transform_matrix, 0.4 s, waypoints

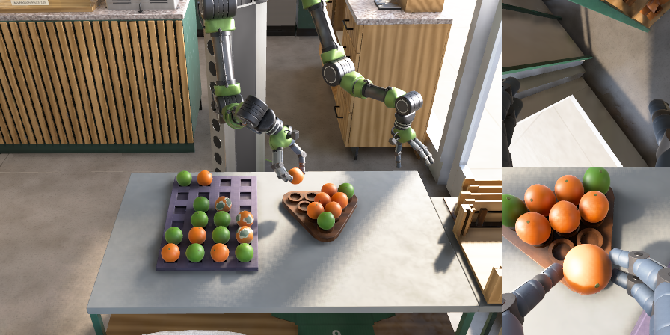R 617 -326 870, 61 -4 -79, 4 -100 9, 44, tips 0 -31 145, 12 31 147, -12 31 147. L 687 221 704, 57 0 -82, -82 0 -57, 126, tips 0 75 145, 12 -74 147, -12 -74 147. Camera 1500 -1181 1781, -64 50 -59, 62 79 -1
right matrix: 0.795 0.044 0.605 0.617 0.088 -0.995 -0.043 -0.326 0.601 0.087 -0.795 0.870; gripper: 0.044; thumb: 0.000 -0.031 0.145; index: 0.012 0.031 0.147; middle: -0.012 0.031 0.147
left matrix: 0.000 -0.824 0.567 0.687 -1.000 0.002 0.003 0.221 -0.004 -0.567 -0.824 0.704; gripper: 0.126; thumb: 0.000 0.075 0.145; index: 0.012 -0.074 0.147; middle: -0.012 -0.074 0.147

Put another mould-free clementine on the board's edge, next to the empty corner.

right matrix: 0.719 0.228 0.657 0.647 0.261 -0.964 0.049 -0.292 0.644 0.136 -0.752 0.865; gripper: 0.030; thumb: 0.000 -0.025 0.145; index: 0.012 0.026 0.146; middle: -0.012 0.025 0.146
